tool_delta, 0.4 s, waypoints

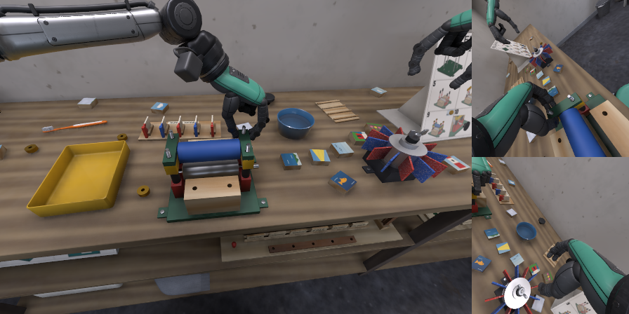R 400 151 387, 0 100 0, -53 0 85, 57, tips 15 11 125, 24 82 126, 6 83 126, -10 40 66, -21 40 59. L 24 260 330, 1 100 -1, -100 1 -9, 18, tips 15 -29 124, 24 -63 125, 6 -63 125, -10 -43 56, -22 -42 51. Base. Head -7 36. Camera 394, 1 71 70, 100 -2 0

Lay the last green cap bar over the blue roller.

R500500500500500500501t500499500m500500500r500500500l500500500 L500500501500500500513t500507500i500492500m500492500r500501501l500501502 B500500500 E499500
